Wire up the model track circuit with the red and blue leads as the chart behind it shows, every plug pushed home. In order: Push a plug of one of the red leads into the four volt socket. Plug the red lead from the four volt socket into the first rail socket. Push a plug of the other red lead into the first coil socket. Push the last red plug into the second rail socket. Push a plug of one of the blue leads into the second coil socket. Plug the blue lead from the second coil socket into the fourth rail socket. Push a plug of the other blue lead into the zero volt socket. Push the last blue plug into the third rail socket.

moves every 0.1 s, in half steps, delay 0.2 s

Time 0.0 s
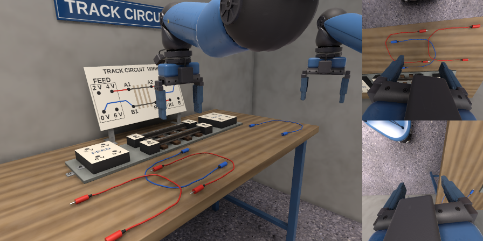C515 R610535428500600501421499561094e619499351 L498535396501600503411503455094e523486319

hold
B501499500
B505496500
R500500500 B510491501
B515486501
B519482501
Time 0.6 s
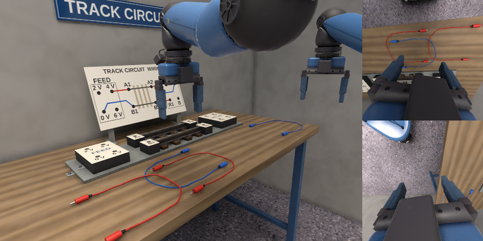C515 R610534430500600502421499561094e619499354 L497534398501600504411503455094e523486322

B523478501
B526475501
B529473501
B532471502
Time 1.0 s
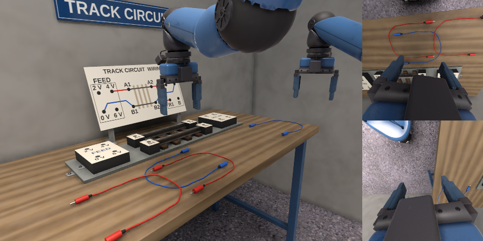C515 R610535445500600502420499561094e619499368 L498535412501600503411503455094e523486335

B534469502
B535468502
B535468502
B535467502
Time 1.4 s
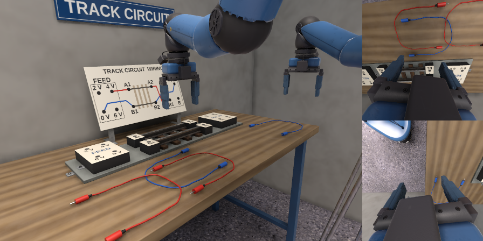C515 R609535465500600502420499560094e619499388 L497535432501600503411503454094e523486355

B534468501
B533469501
B531471501
B528474502
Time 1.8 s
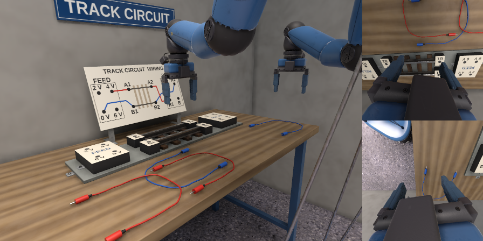C515 R609535486500600501420499560094e619499410 L497535453501600503411502454094e524486376

B525477502
B522480501
B518484500
B513488501
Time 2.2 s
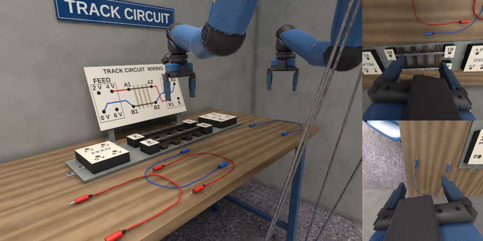C515 R609535503500600501420499559094e619499425 L497535468501600503412502453094e524486391

B508492501
hold
hold
hold
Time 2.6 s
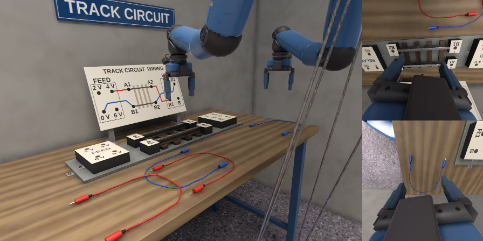C515 R609535508500600501419499559094e619499431 L497535474501600503412502453094e524486397

hold
hold
hold
hold
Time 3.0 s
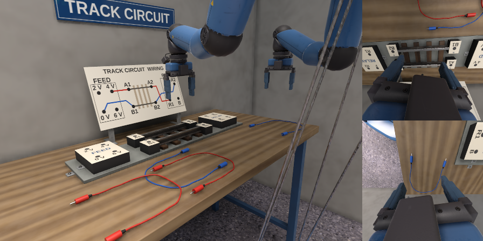C515 R608535507500600502419499559094e619499431 L497535472501600504412503453094e524486396

hold
hold
hold
R501502498 L501502498
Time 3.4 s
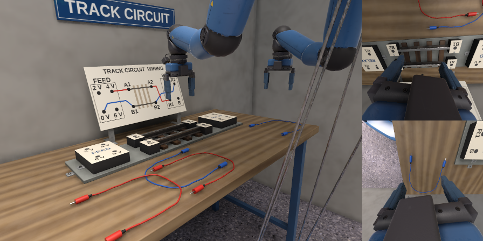C515 R609535508500600501419499559094e619499431 L497535473501600503412502453094e524486397

R500514500e500514500 L500514500e500514500
R500532500e500532500 L500532500e500532500
R500544500e500542500 L500544500e500542500
R499546502e500542500 L499546502e500542500
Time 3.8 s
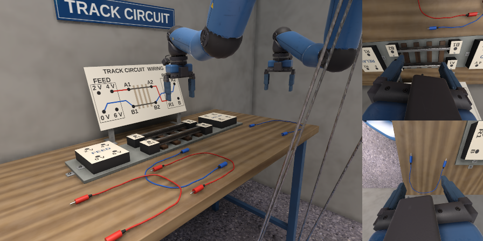C515 R609539507500600501419499559094e619503431 L497539473501600503412503453094e524490396

R500540500e500540500 L500540500e500540500
R500528500e499538502 L501528498e500538500
L501512498
hold
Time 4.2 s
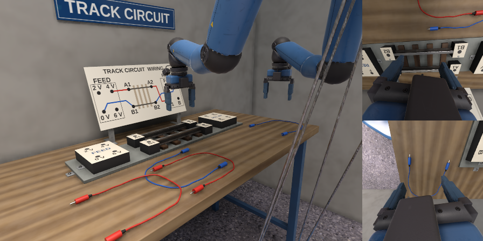C515 R609548508500600501419499559094e619512431 L497548473501600503412503453094e524499396

hold
R501502498
hold
R500500500500502500460 L497500496500498500460
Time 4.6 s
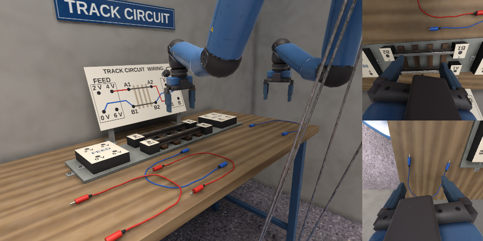C515 R609548508500600501419499559094e619512431 L497548473501600503412502453094e524499397

R498494508504516502460 L488504483499494502460
R496488516510532503460 L475510465500486504460
R496484522515552505500 L458516441498474508500
R495482524520570510460 L445520421497462514460
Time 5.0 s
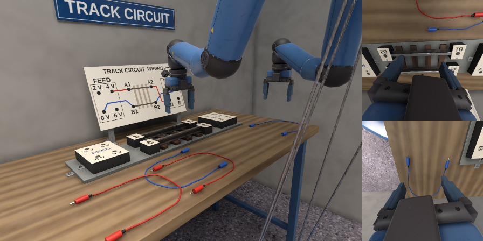C515 R608547509499600505428496569080e619512431 L494549469499600503414501448083e524501393

R496482522521582515473 L435524407497448519470
R496484522523586521500 L429524400497440523500
R494486521523586525500 L430524398496434525500
R493488519521586529500 L430524398497430528500
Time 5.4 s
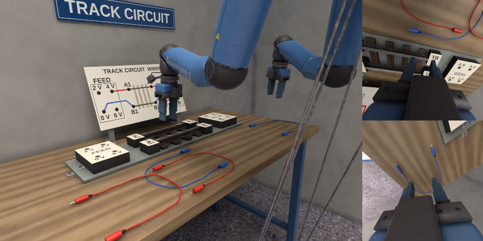C515 R607543515496597523480477595039e619513427 L480554450486599499440490421038e525507380

R492488521520584532500 L430524398500430531500
R489488521519582538500 L431524396499432533500
R488488523519580543500 L431524396500432536500
R488488523518578545500 L433524397500436536500
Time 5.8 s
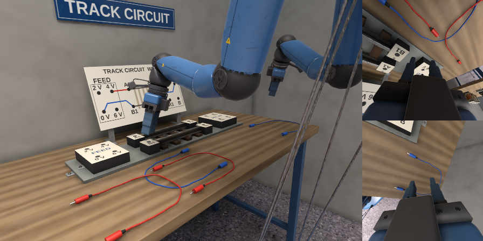C515 R605540519493591541548467581039e620512420 L465559426468594485492482402038e528510369

R487486527516576548500 L435524398501442534500
R485484530517570551500 L434524400503446535500
R487486527513554545500 L436524401502452532500
R488488523508538533500 L438524404501460530500
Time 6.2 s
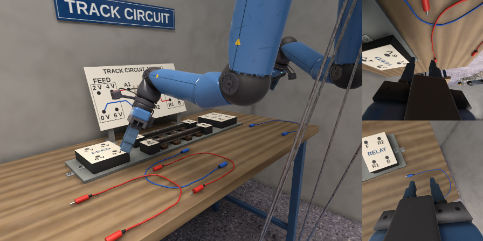C515 R602537526490581558592486536039e621512416 L450565403455584469541488410038e530511363

R493492514504520518500 L445520417500470522500
R498498504502506505500 L456516436501480516500
L470510456501488512500
L482506473499494506500
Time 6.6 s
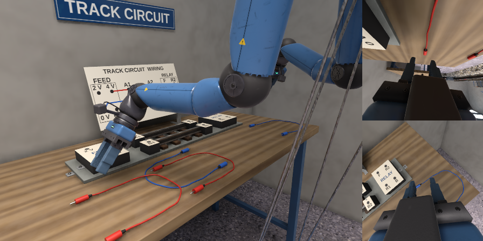C515 R600535529488577563598500518039e621512416 L438569385450576458563498422038e529511361

L490504488
hold
L500500500
hold
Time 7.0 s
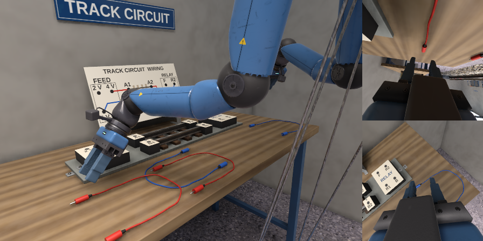C515 R601535529488577563598500518039e621512416 L435570381450575456565500424038e528511361

hold
R500498500 L496516496500498500500
L490532488500496500500
L487542487502496501500
L487546487502496501500
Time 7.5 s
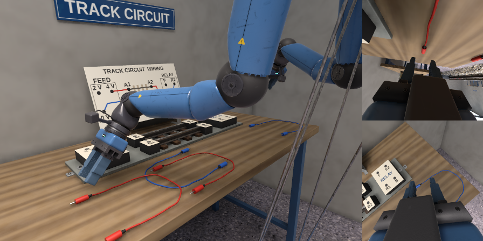C515 R601535529488577563598500518039e621512416 L434574380450574456566500425038e527511361

L489538490
L494526495
hold
L501502498
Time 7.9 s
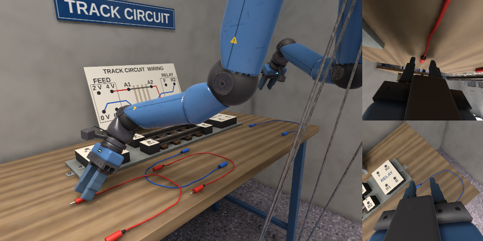C515 R600535529488577563598500518039e621512416 L432583378451575455568500426038e523510363

hold
L500500500500500500462
R500500500 L500500500
hold
hold
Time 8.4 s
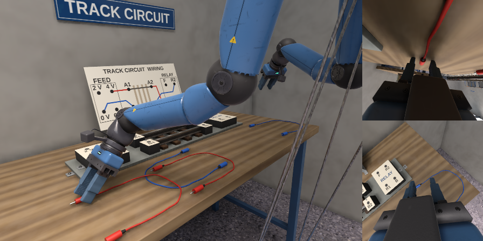C515 R601535529488577563598500518039e621512416 L432583378451575455568501426038e523510363

hold
hold
hold
hold
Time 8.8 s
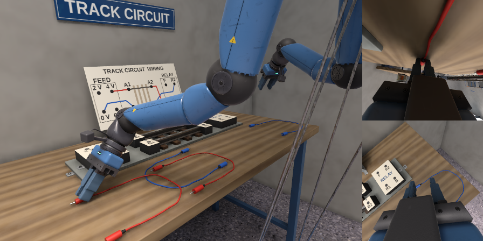C515 R601535529488577563598500518039e621512416 L432583378451575455568500426012e523510363

L499480502502498501500
L500458504508496502500
L500436513524490505500
L498420526538482508500
L497416541553474511500
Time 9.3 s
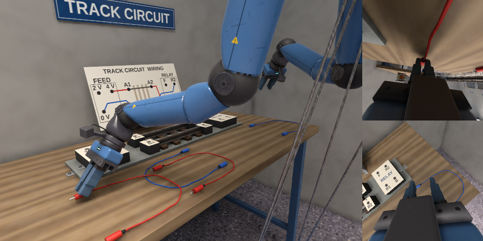C515 R600535529488577563598500518039e621512416 L432577379451576458569505428012e526511361

L494422553562468511500
L493436564566464506500
L491452572567462504500
L491468576566462502500
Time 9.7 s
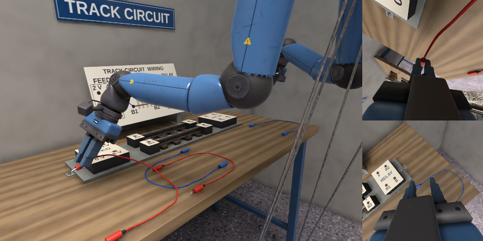C515 R601535529488577563598500518039e621512416 L431559389451585483581537454012e528512359

L492480579566462497500
L492490583567462495500
L493498586566462493500
L493504590565462490500
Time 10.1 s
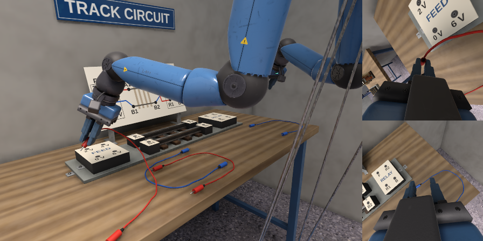C515 R600535529488577563598500518039e621512416 L429552406452587513588548503012e526511360

L492506597564462487500
L490504605564464483500
L489506606560468483500
L489516593547474486500
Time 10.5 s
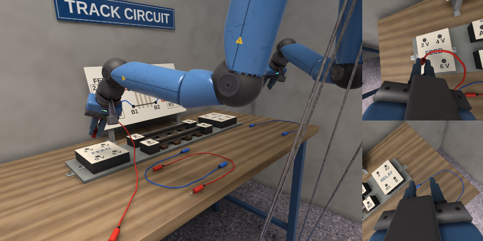C515 R601535529488577563598500518039e621512416 L427553427451577540583527549012e523510362

L490526573532482489500
L490532547516492495500
L493532523
L495526511
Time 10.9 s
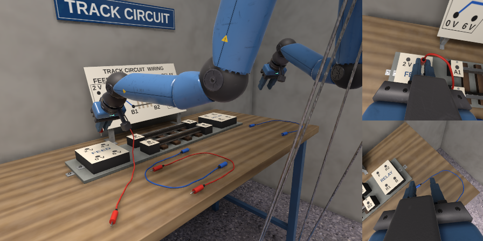C515 R601535529488577563598500518039e621512416 L425557446450567555574500567012e518508368

L497516505
L499510502
hold
L500502500
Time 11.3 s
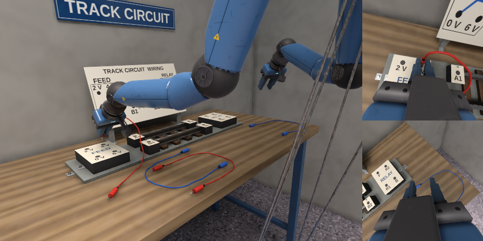C515 R600535529488577563598500518039e621512416 L424562448450567555574500567012e516507369

hold
hold
hold
L501502498
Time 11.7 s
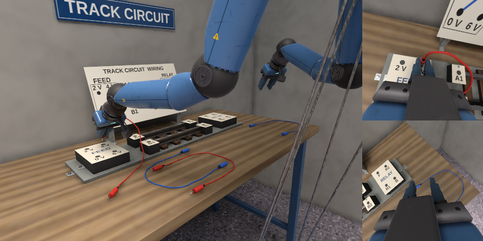C515 R601535529488577563598500518039e621512416 L423562448450567555574500567012e516507370

L499506497
L499514497
L500520500
L499516502
L498510504
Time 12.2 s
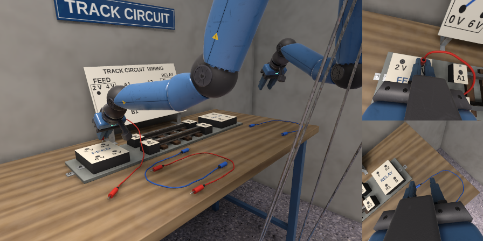C515 R601535529488577563598500518039e621512416 L423565448450567555574500567012e515507370

L499510502
L500514500
L500520500
L498524499
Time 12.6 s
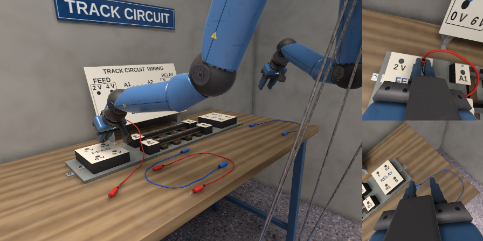C515 R601535529488577563598500518039e621512416 L423567448450567555574500567012e515507371

L501526498
L501530498
L501530498
hold
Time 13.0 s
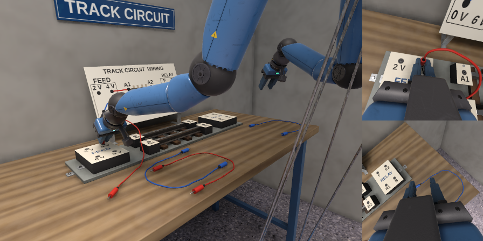C515 R601535528488577563598500518039e621512416 L423568449449565556574500567012e514507371

hold
hold
L501510498
L501498498496500496526
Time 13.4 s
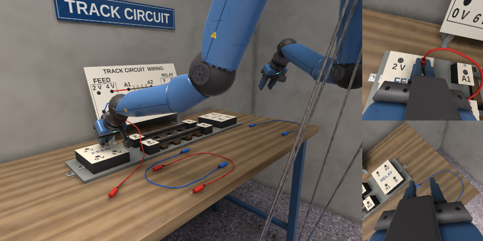C515 R601535528488577563598500518039e621512416 L423569448449565556574500567012e514507371

L500496500
hold
hold
L501498498
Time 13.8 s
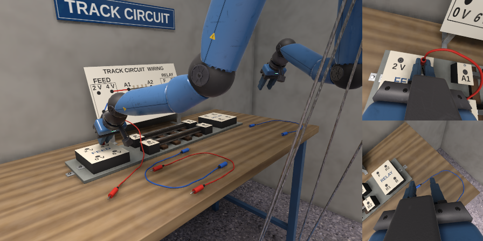C515 R600535529488577563598500518039e621512416 L423569448450567555574500567022e514507371

hold
hold
hold
L509484491
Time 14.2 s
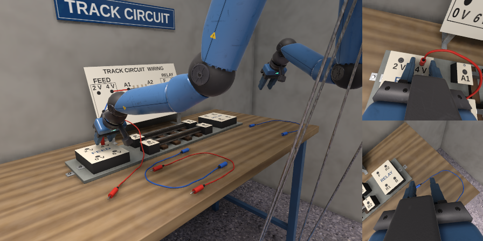C515 R601535529488577563598500518039e621512416 L423569448450567555574500567038e514507371

L519464480
L527442469491504500500
L532428458480510499500
L541444431470514496500
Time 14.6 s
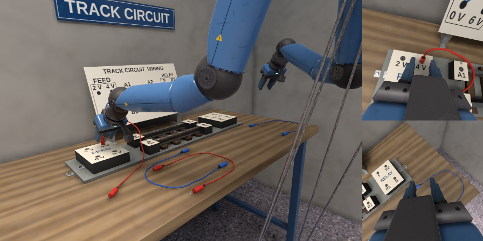C515 R600535529488577563598500518039e621512416 L427561444451569554575502566038e520509366

L547470405460518496500
L549492393451520491500
L548504390445520488500
L547510387445518486500
